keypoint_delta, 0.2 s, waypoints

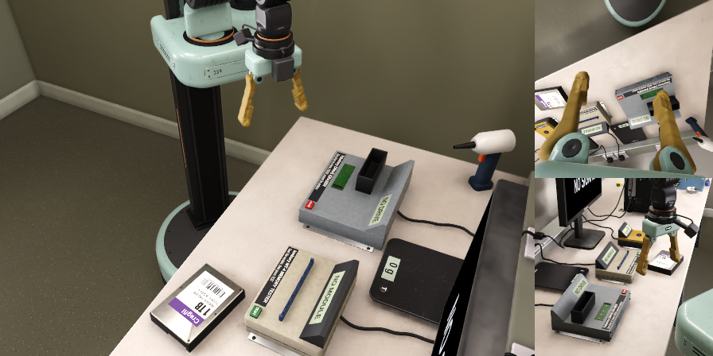R 8 488 735, 0 100 0, 90 0 44, 100. Camera 669, 0 66 75, 100 0 0

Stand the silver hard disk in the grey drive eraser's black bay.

R500519500
